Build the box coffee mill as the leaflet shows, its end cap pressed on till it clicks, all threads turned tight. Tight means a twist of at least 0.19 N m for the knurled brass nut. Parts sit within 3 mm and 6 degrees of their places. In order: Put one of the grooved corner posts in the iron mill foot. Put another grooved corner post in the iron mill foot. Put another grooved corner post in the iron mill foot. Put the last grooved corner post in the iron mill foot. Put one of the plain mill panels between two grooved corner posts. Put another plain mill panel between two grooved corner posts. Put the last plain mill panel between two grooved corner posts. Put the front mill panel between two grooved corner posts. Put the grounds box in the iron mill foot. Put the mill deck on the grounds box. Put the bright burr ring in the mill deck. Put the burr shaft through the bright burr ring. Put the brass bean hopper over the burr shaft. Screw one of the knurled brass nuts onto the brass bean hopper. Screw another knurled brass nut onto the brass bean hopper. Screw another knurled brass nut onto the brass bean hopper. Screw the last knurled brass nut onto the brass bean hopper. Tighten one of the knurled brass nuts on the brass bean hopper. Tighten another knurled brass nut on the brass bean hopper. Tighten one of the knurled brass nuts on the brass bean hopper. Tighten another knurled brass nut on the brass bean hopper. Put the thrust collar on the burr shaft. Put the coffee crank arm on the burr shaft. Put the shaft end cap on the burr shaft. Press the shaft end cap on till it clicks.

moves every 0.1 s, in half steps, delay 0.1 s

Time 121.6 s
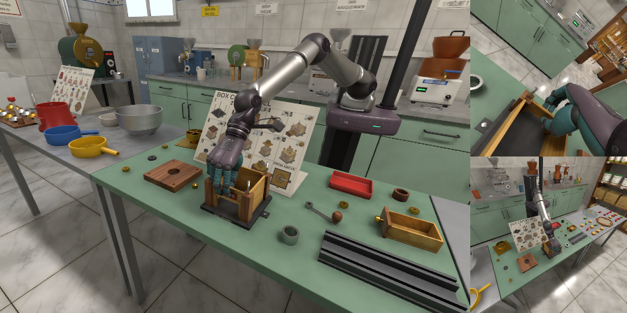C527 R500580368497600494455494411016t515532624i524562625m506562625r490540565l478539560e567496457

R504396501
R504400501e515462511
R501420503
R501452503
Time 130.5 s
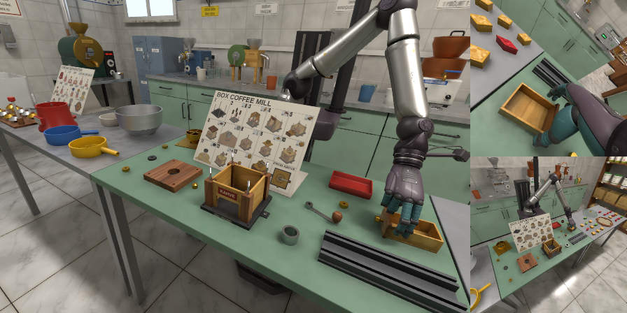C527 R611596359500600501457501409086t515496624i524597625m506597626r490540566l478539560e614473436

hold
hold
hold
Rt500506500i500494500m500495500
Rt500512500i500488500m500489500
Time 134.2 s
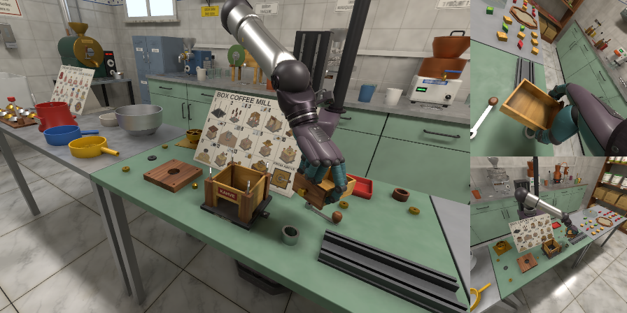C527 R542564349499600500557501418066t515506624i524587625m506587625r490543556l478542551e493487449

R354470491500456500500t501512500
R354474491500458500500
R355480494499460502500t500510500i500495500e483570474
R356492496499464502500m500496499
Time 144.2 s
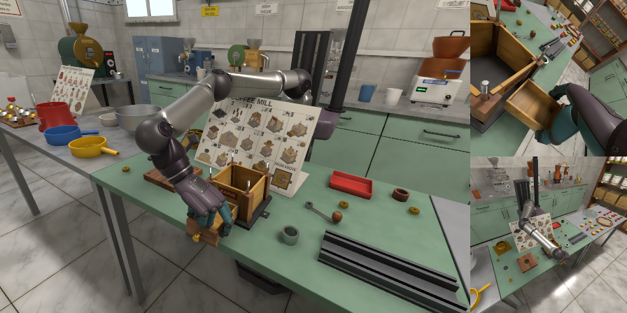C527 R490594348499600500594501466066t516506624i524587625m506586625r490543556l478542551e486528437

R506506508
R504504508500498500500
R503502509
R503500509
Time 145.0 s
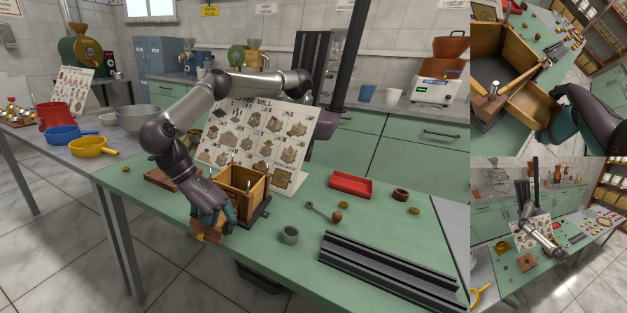C527 R491595349499600499595501468066t516506624i524587625m506586625r490543556l478542551e485528439

R497500510500510500500
R496500513500510500500
R496500513500510500500t500513500i500493500m500496500
R496500513501510498500
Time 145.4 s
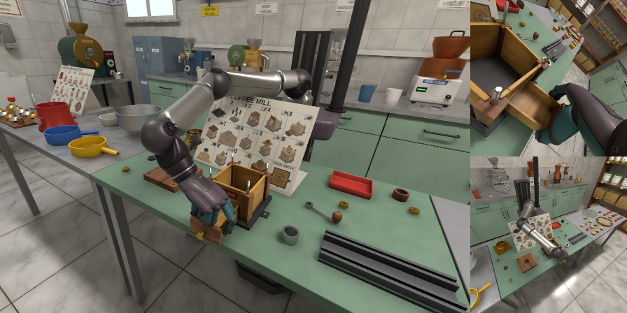C527 R491595350499600499593501463066t515506624i524587625m506586625r490543556l478542551e484527442

hold
Rt501513500m500495500
Rt501514499i500492500
Rm500494499
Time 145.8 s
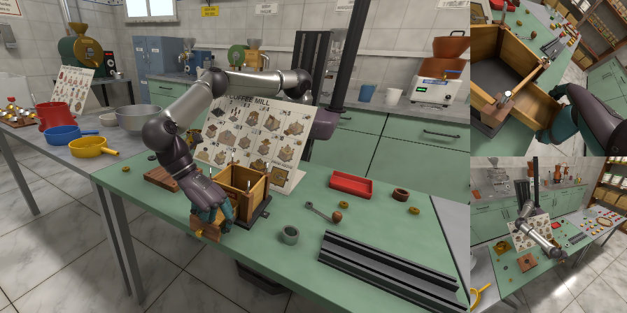C527 R490595351500600500592500460066t515506624i524588625m506586625r490543556l478542551e483527444

hold
R499500502t502513500
R496500494
R492500485503498499500t501512500i499493500m499496500
R494498479503490499500t500511500
R501496477503482499500t500512500
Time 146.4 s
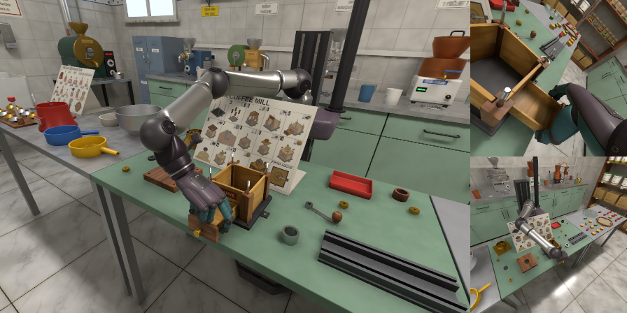C527 R489595350500600500592500460066t516506624i524588625m506586625r490543556l478542551e485528440

R505496485t501513500
hold
R503500499500496500500t501514499i500492500m500495499
Rm500494499
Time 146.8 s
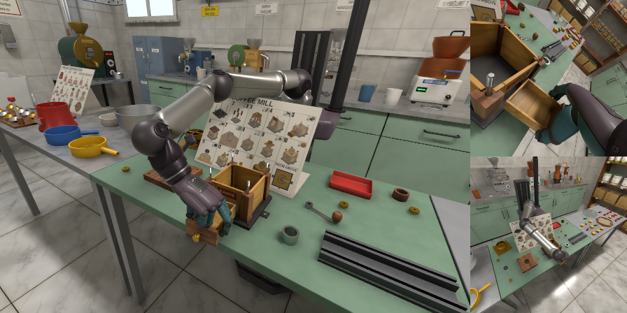C527 R489594348500600501595500467066t515506624i524588625m506586625r490543556l478542551e487529435

Rt501515499
Rt501514500
Rt501512500i500493500m500496500
hold
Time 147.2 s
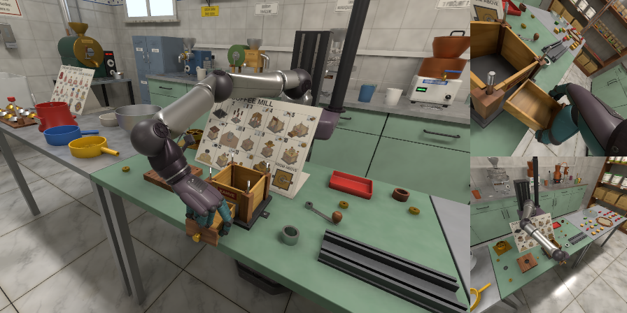C527 R489594348500600501595500468066t515506624i524587625m506586625r490543556l478542551e488529435

Rt501511500
Rt501512500
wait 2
R508500501500502500500
R511500504500504500500t501513500i499492500m500495499
R511502506
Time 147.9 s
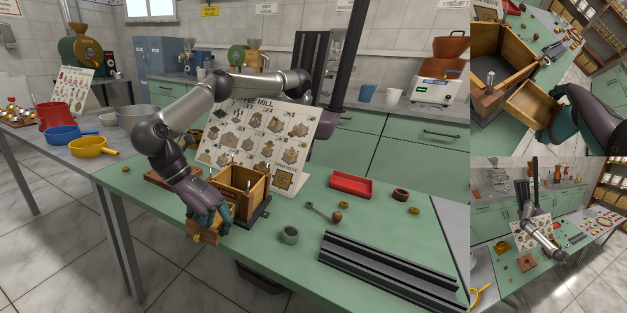C527 R490594347500600501595500468066t515506624i524588625m506586625r490543556l478542551e487528435

R508504509500504500500
R503504509t501514500
R501504511t501515499e494510511
R501502511
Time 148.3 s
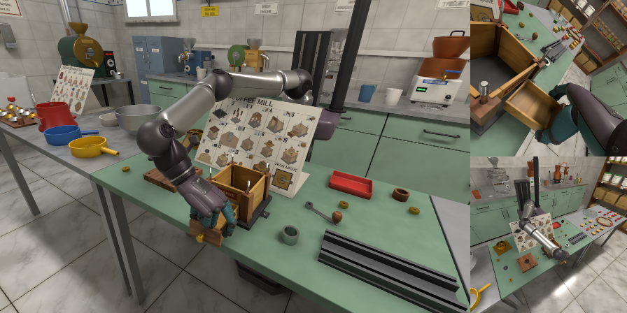C527 R491595348500600501594500466066t515506625i524587625m506586625r490543556l478542551e486528437

R503502509t501516499i499491500m500494499
R504500508t501515500m500494500
R504500506
R504500506500502500500t502513500i500492500m500495500
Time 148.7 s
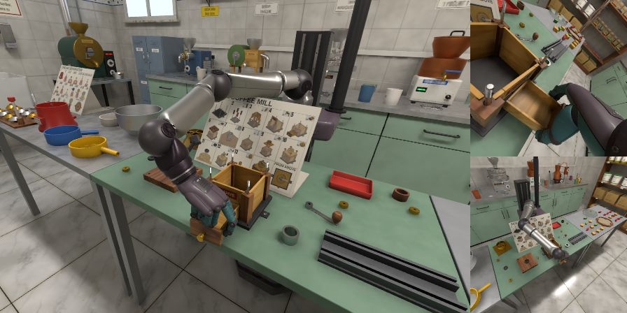C527 R491595349500600501594500466066t515506624i523587625m506586625r490543556l478542551e486529439

R501502509500506500500
R498502512501508498500t503517499i500492500m500495499
R498500514501510498500t503519499i500491500m500494499
R500500515501510498500
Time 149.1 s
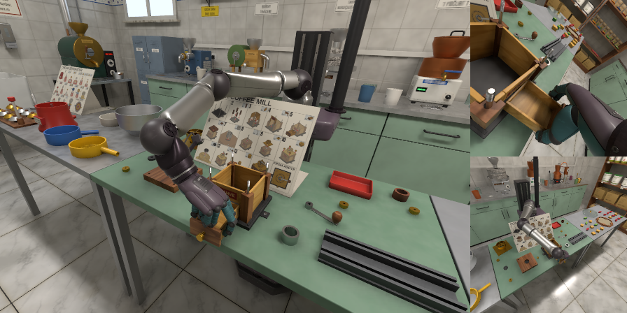C527 R491595349500600501593501462066t514506624i523587625m506586625r490543556l478542551e484528441

R500500515500508500500t503518499
R500500513
R503500511501502498500
hold
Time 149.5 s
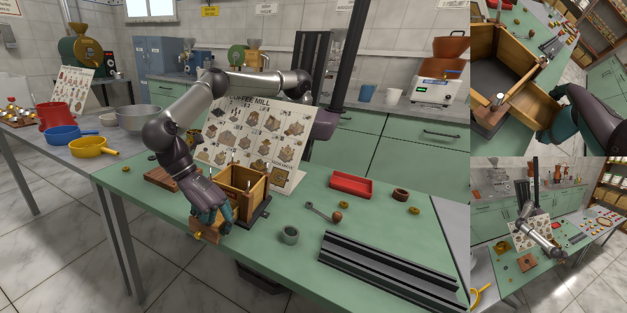C527 R490595350499600500591501458066t514506624i523587625m505586625r490543556l478542551e483528443

hold
hold
R499500497503498499500t504517499i500492500m500495499
R495500488503496497500
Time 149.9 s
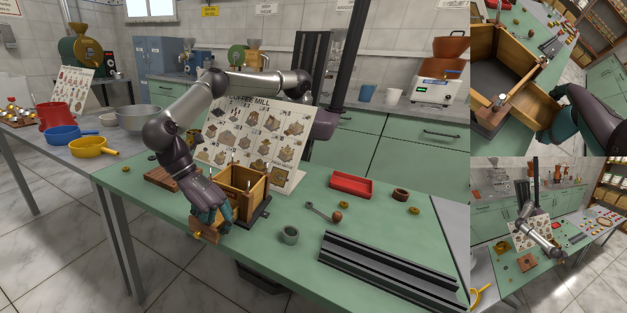C527 R490595351500600501591501458066t515506624i523587625m505586625r490543556l478542551e483528443

R498496480503488497500
R501496477503482499500t500516500i500491500
R505498483503484499500
Rt500515500m500495500
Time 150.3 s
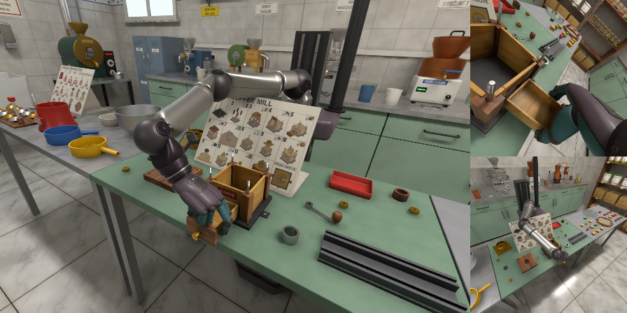C527 R489594348501600502594500465066t516506625i524588625m506586625r490543556l478542551e487529435

Rt501517499i500490500m500494500
Rt501522498i499488500m500491499
Rt501524498i499487500m500490499
Rt501523498m500491499
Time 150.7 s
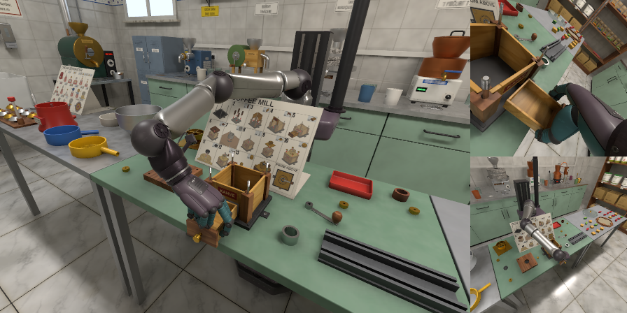C527 R490594347501600503594500466065t516507625i524588625m506586625r490543556l478542551e488529434

Rt501521498
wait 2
R503500505497496501500t501520498i500488499m500492499
R503500509495494503500
R503502511t501519498i500489499
